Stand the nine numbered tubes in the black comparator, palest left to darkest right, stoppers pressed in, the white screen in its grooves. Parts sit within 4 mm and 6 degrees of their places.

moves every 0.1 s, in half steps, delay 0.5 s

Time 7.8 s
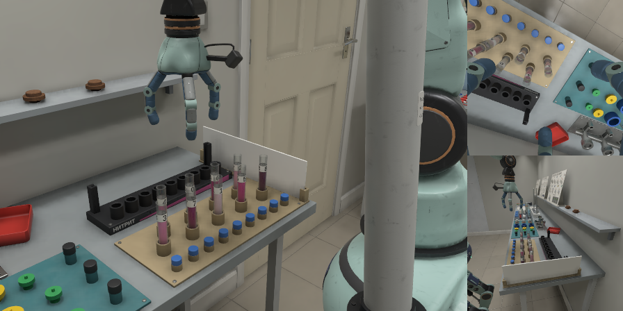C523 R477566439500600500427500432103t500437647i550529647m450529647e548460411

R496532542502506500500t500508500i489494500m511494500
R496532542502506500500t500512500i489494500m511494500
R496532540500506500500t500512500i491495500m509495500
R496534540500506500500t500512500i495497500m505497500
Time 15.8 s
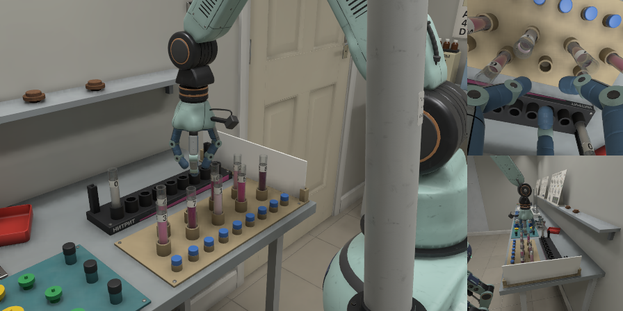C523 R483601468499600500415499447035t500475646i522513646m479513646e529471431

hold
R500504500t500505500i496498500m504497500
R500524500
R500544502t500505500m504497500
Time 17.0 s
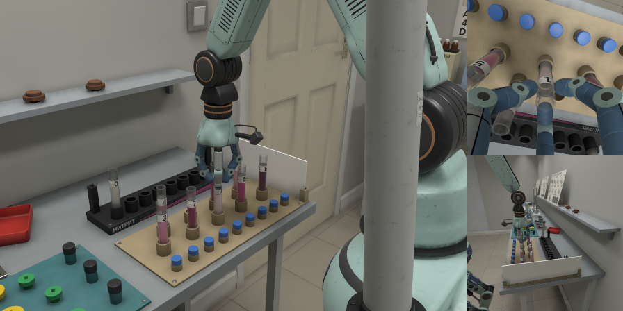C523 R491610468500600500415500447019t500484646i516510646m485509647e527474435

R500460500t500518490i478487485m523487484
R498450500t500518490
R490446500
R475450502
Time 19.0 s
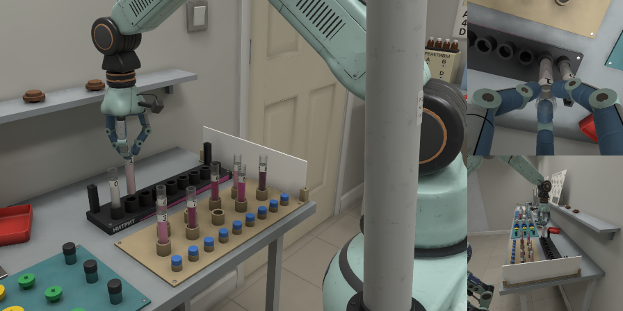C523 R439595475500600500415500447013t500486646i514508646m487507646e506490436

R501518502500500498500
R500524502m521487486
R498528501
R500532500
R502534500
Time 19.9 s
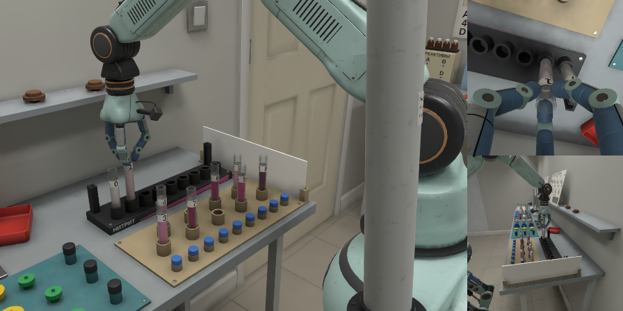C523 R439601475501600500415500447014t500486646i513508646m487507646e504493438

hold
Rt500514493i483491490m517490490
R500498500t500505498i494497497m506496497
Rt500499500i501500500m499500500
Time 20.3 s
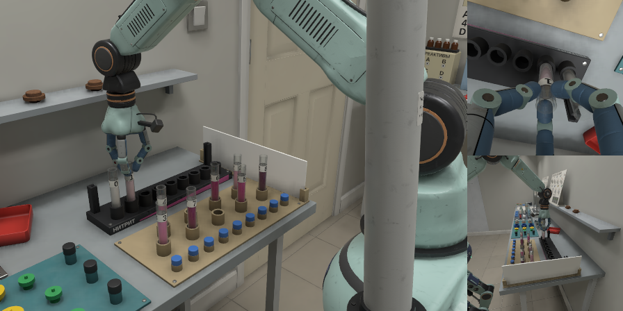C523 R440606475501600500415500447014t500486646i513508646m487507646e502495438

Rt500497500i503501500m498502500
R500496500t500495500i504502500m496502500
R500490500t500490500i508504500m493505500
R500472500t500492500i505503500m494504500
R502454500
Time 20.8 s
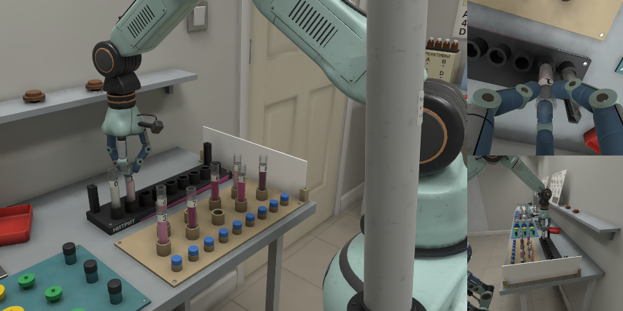C523 R440606475500600500415500447015t500486646i514508646m486507646e502495438

R512454503t500499500
R526468511
R556488522
R581502532
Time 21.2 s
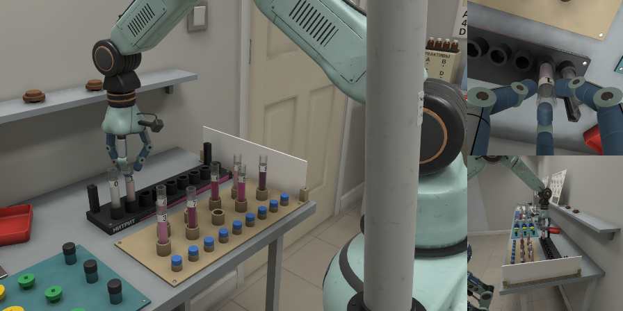C523 R440605475500600500415500447029t500477647i520511646m481511646e503494438

R596508538
R602510539
R604510540500500500500
R604510540
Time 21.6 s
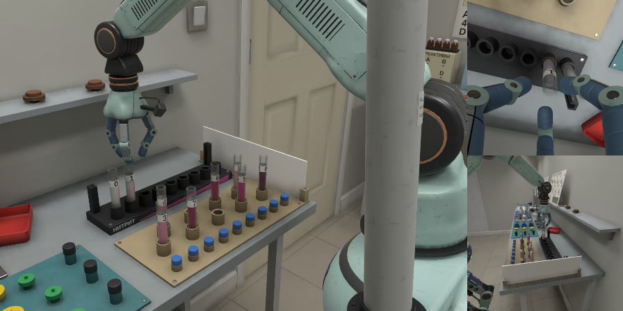C523 R444596477500600500415500447034t500475646i521512646m478513646e509488437

R602510539
R602512539
R602510539
R594510535
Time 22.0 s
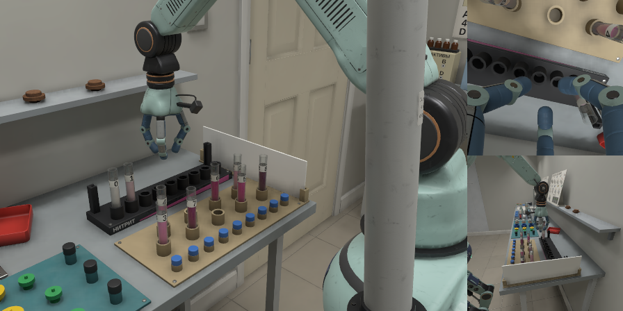C523 R465598485500600500415500447034t500475646i521512646m478513646e520481440

R571506528
R547504518
R522502510
hold
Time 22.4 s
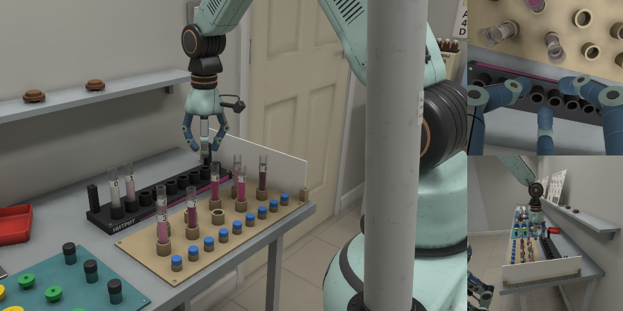C523 R488601493499600500415499447034t500475646i521512646m478513646e529478444

hold
hold
R498524500t500505500i497498500m504498500
R498546500
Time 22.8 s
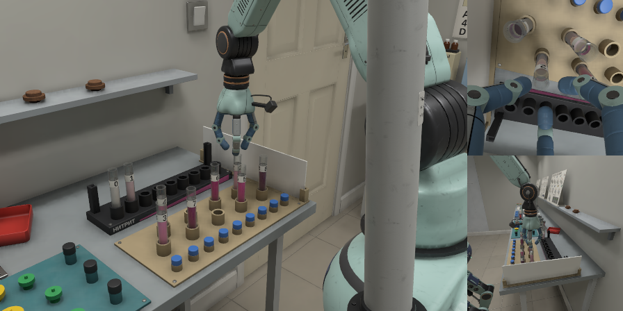C523 R502602499500600500415500447034t500475646i521512646m478513646e533477445

R500542500t500505500i497498500m504498500
R500526500t500505500i497498500m504497500
R500512498t500505500i497498500m504497500
Rt500505500i497498500m504497500
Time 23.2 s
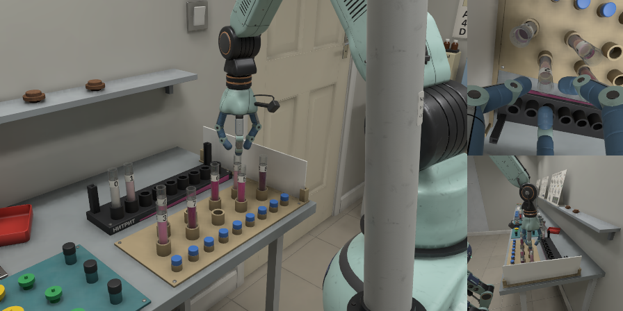C523 R502602499500600500415500447034t500475646i521512646m479513646e533478447

R500500500t500505500i496498500m504498500
R500496502t500499500m501500500
R500486500t500503499i497498499m504497498
R500474500t500511494i488493493m514492492
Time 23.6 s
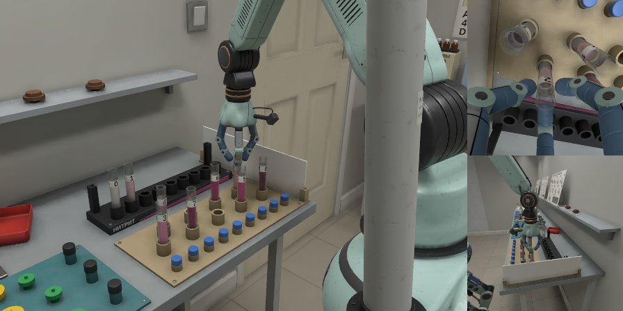C523 R502610499500600500415500447022t500482647i517510646m483510647e531481450

R500460500t500515492i484491490m518489489
R500450500m517490490
R493448496t500513494
R479450493
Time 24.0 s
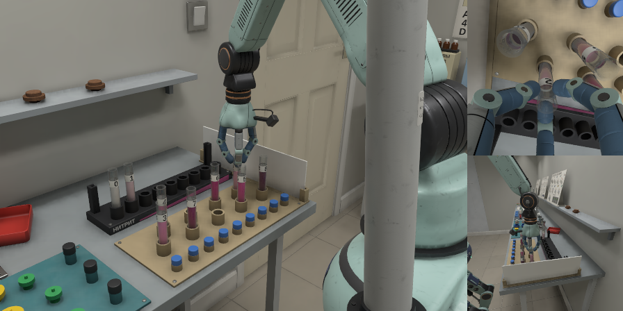C523 R502610499500600500415500447018t500484647i515509647m485509647e531480449

R456466487
R435484480t500513493i484491490m517489489
R417498476t500515491i482489488m520488487
R406502473t500514493i484491490m518489489
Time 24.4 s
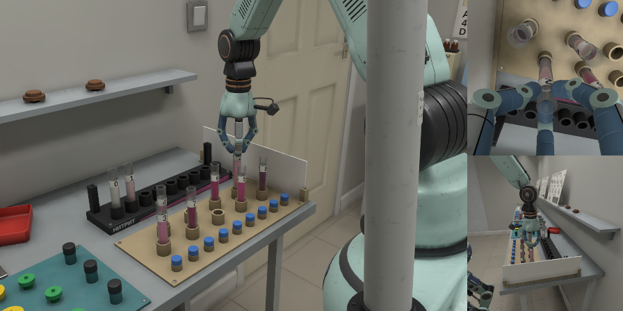C523 R502600499500600500415500447014t500487646i514508646m487508646e534476444

R404502470t500512494i485492492m516490490
R402502470500500502500
R402500470
R406502471
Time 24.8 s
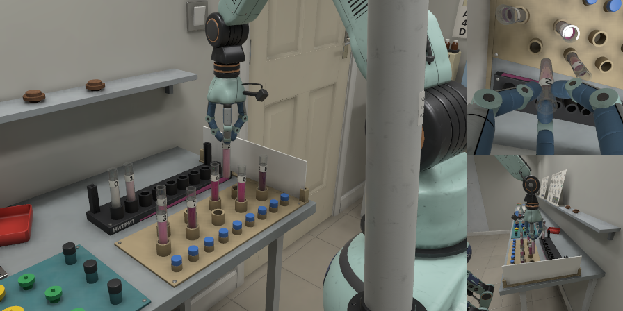C523 R491594495500600500415500447014t500487646i514508645m487508646e530476441

R408502471
R414502473i485491491
R435500480
R460500488
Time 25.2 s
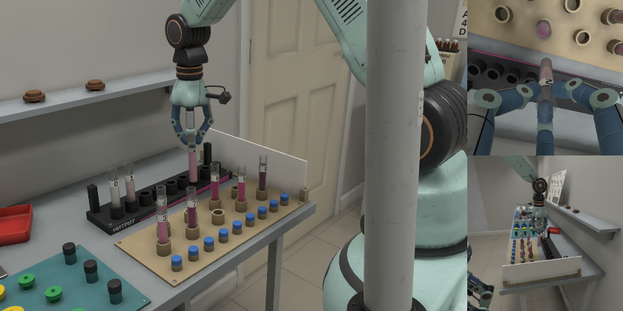C523 R469595489500600500415500447014t500487646i514508646m487508646e520481440

R483500496
hold
hold
hold
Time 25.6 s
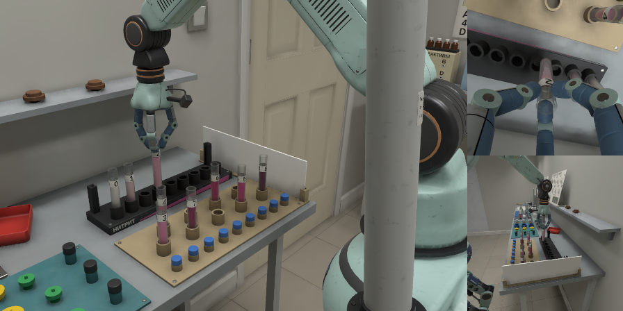C523 R450595483500600500415500447014t500487646i514508646m487508646e510488439

R502510500501500502500
R501520502
R501524502
R500528500
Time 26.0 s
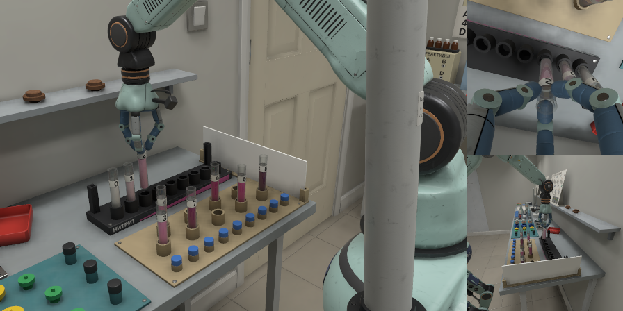C523 R446595482500600500415500447014t500487646i514508646m487508646e509489439

R500532500
R500534500
R500528500
R500518500
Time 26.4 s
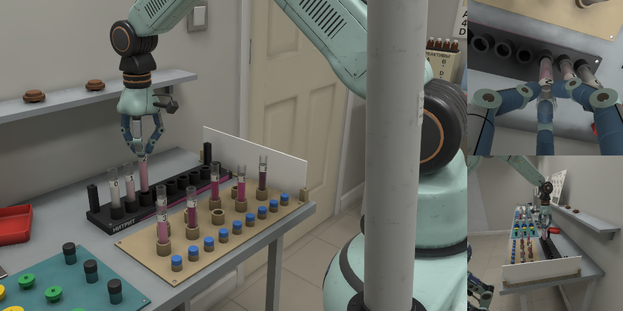C523 R447599482499600500415499447014t500487646i514508646m487508646e509490440

R500508500
hold
hold
Rt500506497i492495496m508494496
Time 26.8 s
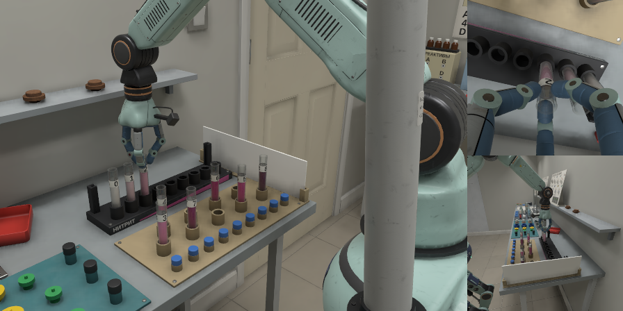C523 R447606482499600500415499447014t500487646i514508646m487508646e507493441

R500498500t500501500i499500500m501500500
Rt500498500i502501500m498501500
Rt500496500i503502500m497502500
R500498500t500490500i507504500m493504500
R500492500t500491500i508504500m493504500
R500470500i504502501m495503500
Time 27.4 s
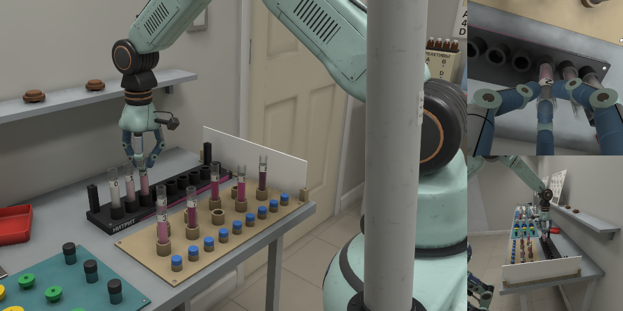C523 R447607482499600500415499447015t500486646i514508646m486508646e506493442

R500452498m498501500
R504454491
R509470480
R517488457
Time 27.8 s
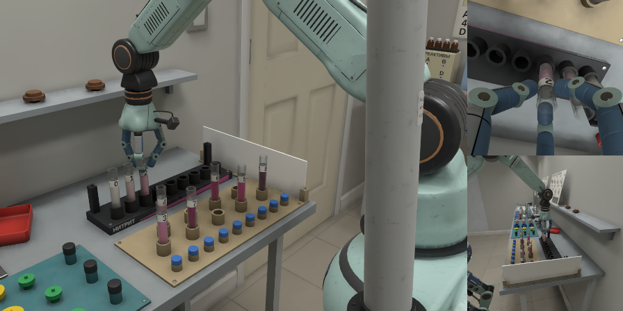C523 R447606482499600500415499447028t500478647i519511646m482511647e507493441

R524502434
R533510417
R534514410
R537514408499500498500
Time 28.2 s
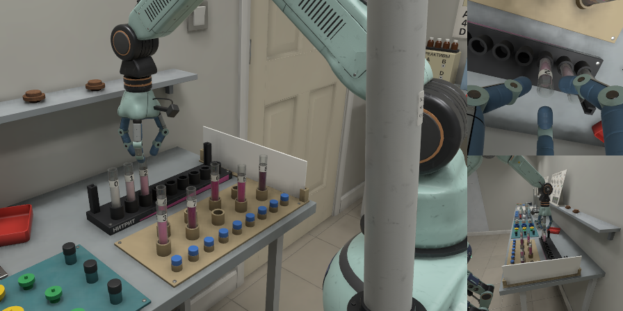C523 R447597481499600500415499447034t500475646i522512647m478513647e510487438

R536514410
R534512413
R532510419
R525508440
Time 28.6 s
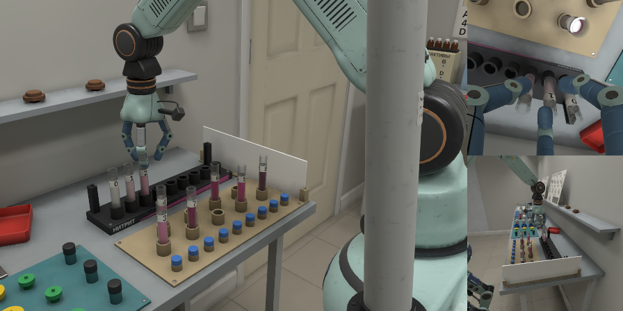C523 R453598466498600501415499447034t500475646i522512647m478513647e514480431

R515506463
R506502483
hold
R500502500
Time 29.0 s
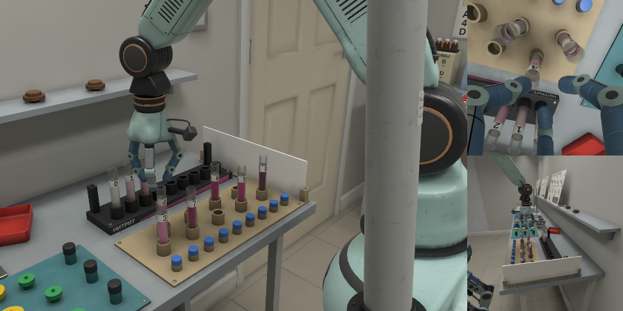C523 R460601446499600501415500447034t500475646i522512647m478513647e518474423

hold
R500500500
hold
R500512500t500505500i495498500m504497500
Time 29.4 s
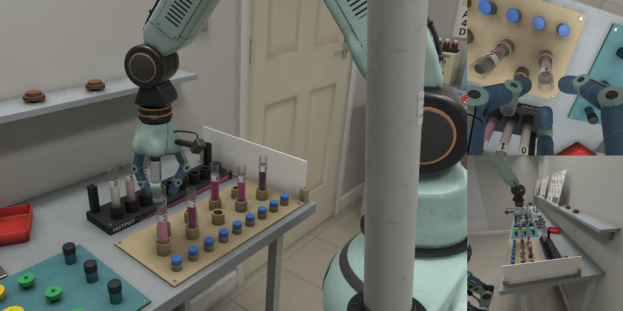C523 R463602439499600500415500447034t500475646i522512647m478513647e519473421

R500534500
R500542500t500505500i495497500m505497500
R500534500t500505500i495497500m505498500
R500518500t500505500i495497500m505498500
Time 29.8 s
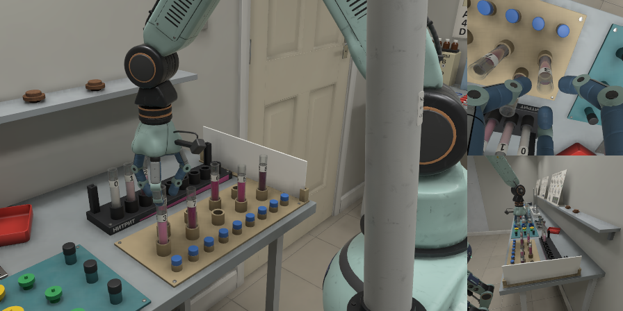C523 R463602439499600500415500447034t500475646i522512647m478513647e519473421

Rt500505500i495497500m505497500
Rt500505500i495497500m505497500
Rt500506497i491495495m509495495
R500494500t500513493i482490488m517490489
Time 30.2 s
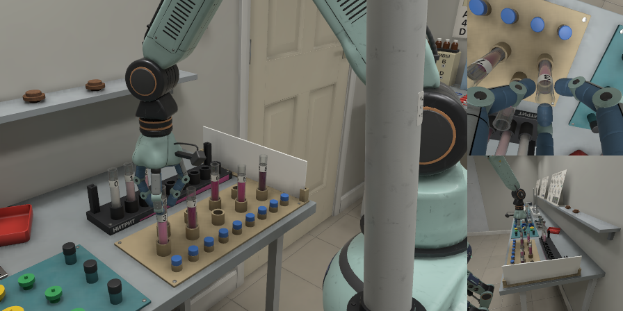C523 R463609439500600500415500447022t500481646i516509647m483509647e514477422

R500484500t500518488i475486481m524486482
R500468500t500518489i476487483
R500454500i477487484m523487484
R497446503
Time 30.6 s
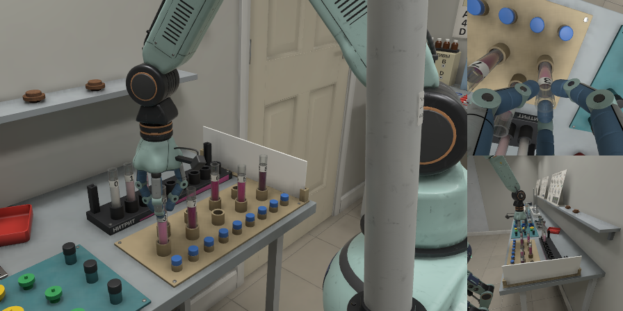C523 R463610439499600500415500447016t500485647i513508648m486508648e514477423

R492446508t500517491
R478458521
R461476540
R455490559
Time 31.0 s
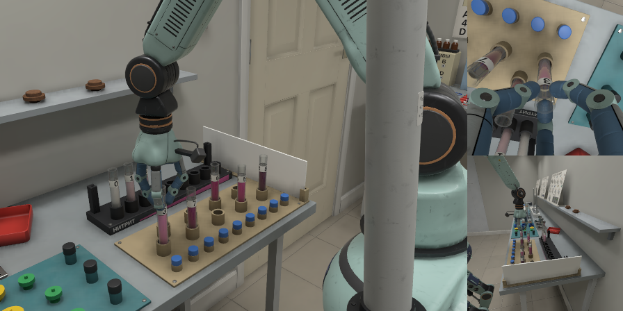C523 R463603439499600500415499447013t500485646i512507646m487507646e518474421

R457496574
R475498585
R496500592
R510500595
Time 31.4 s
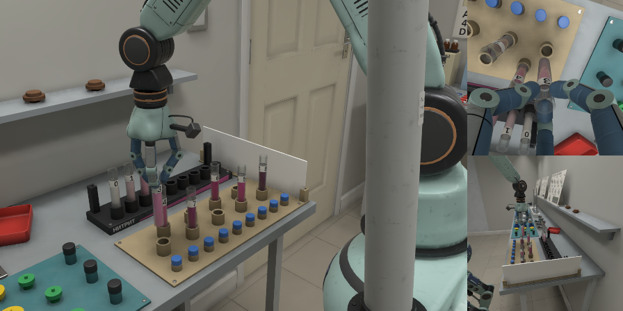C523 R458594444499600500415499447013t500485646i512507646m487507646e520473421

R514500596
R510502595
R499504588
R492506574
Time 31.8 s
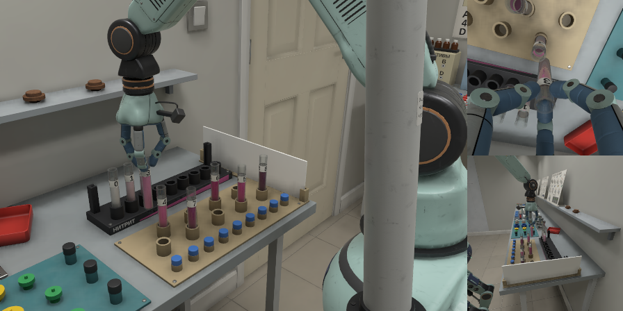C523 R453594462500600500415500447013t500485646i512507646m487507646e515479429

R488506549
R490502524
R496500509
R500500502
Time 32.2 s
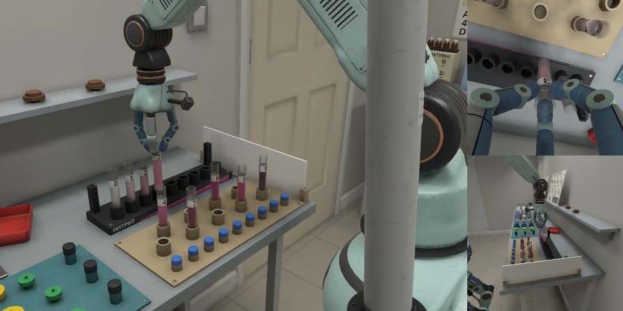C523 R455594482500600499415499447013t500485646i512507646m487507646e514484439

hold
hold
R500508500500500502500
R498518500
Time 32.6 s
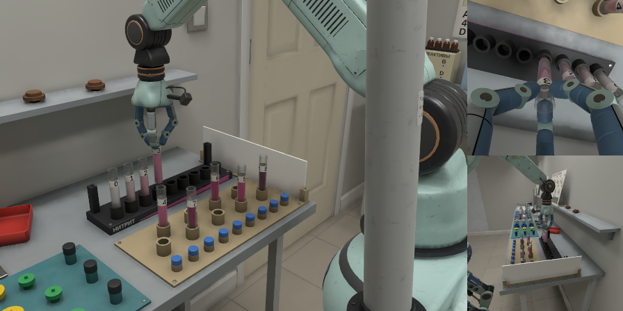C523 R453595489500600500415500447013t500485646i512507646m487507646e512488442

R498526500
R500528500
R500532500
R500534500
R500528500
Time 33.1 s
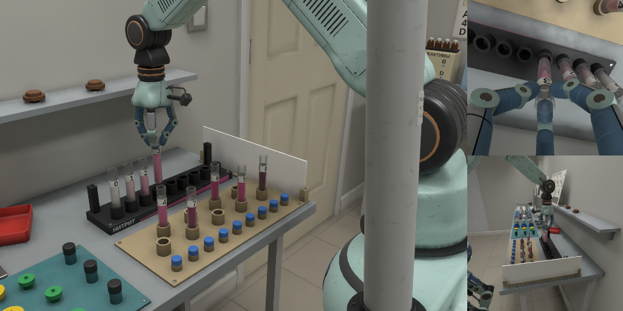C523 R453597489499600500415499447013t500485646i512507646m487507646e512488443

R500518500
R500508500
hold
hold
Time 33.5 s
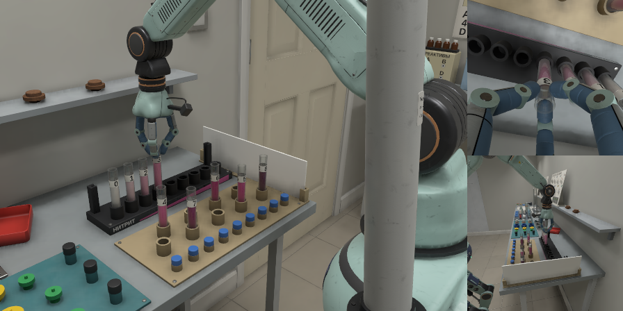C523 R453603489499600500415499447013t500485646i512507646m487507646e510491444

Rt500509496i488493493m512493493
Rt500499500i499500500m501500500
R500498500t500498500i502501500m498501500
Rt500496500i503502500m497502500
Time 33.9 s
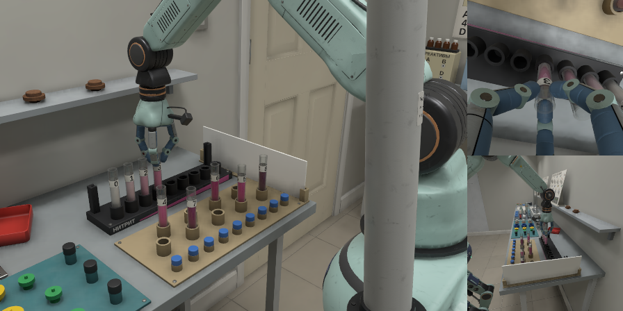C523 R453606489499600500415499447014t500485646i512507646m487507646e509493445

R500498500t500492500i508505500m493504500
R500492500t500492500i508505500m493504500
R500472500t500496500i505503500m495503500
R500454498
R503456488
R506470477
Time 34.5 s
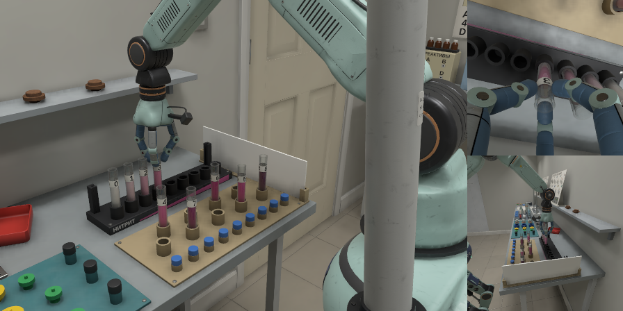C523 R453606489499600500415499447023t500480646i516509647m483510647e509492445

R511490453
R515506432
R520514416
R522516409
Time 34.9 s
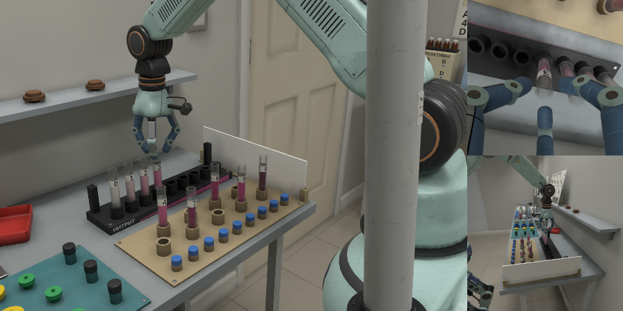C523 R453598488499600500415499447034t500475646i521512647m478512647e512488442

R522516409499500498500
R521516415
R513512437
R510506461
